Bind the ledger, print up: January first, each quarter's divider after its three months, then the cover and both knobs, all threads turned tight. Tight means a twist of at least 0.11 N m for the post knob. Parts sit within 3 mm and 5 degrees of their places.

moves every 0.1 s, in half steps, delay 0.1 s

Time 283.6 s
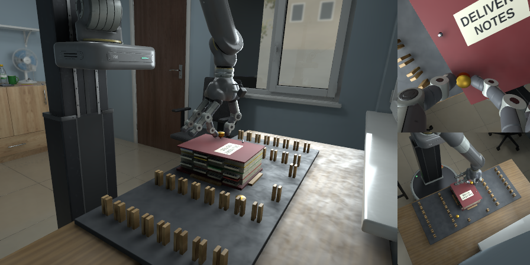C515 R521554459500600500412500453021t500477676i530624658m500521678r470621660e476404423

R498500501500550500500t500509497m500487495r500492506
R498500501500574500500i500492506r500495504e512480534
R498500501500592500500i500492505r500499501e518468560
R500498500500600500500i500492505r500500499
R500498500500602500500i500492505r500499500
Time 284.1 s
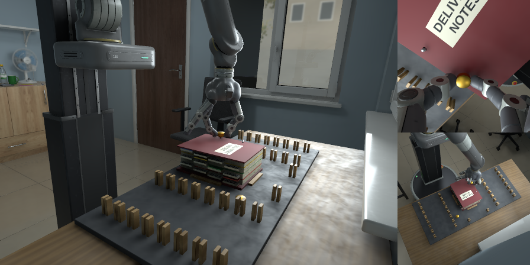C515 R521554459500600500400500505020t500477676i530612667m500520678r470609670e479400431

R500500500500606500500i500492505
R500500500500608500500i500492505
R500498500500608500500i500493504
R500498500500608500500
R500500500500608500500
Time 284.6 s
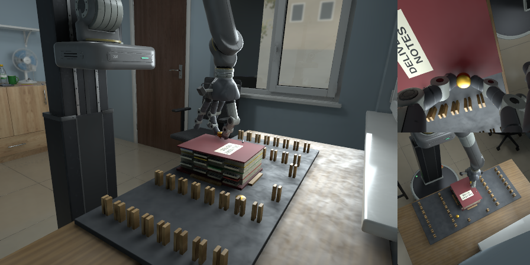C515 R521554459500600500452500588020t500477676i530600674m500520678r470602674e481396440

R500500500500610500500e512490542
R500500500500610500500
R500500500500608500500
R500500500500606500500
R500500500500608500500
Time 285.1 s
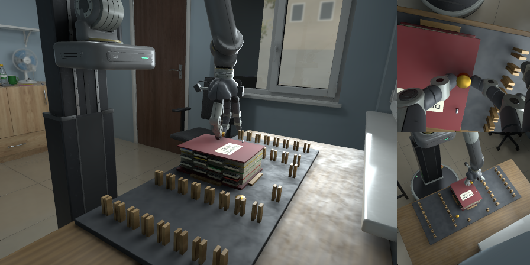C515 R521554459500600500561500579020t500477676i530598675m500520678r470602674e484393454

R500498500500608500500
R500500500500608500500
R500500500500608500500
R500498500500608500500
R500500500500608500500
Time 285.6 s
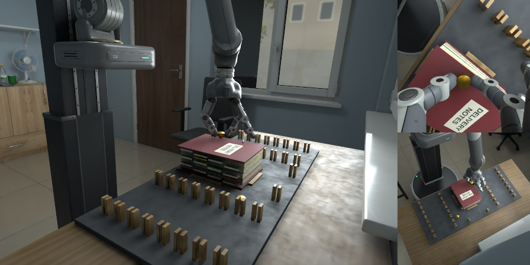C515 R521554459500600500599500486020t500477676i530598675m500520678r470602674e486393463

R500500500500608500500
R500500500500608500500
R498500501500608500500
R498500501500608500500
R500500500500606500500
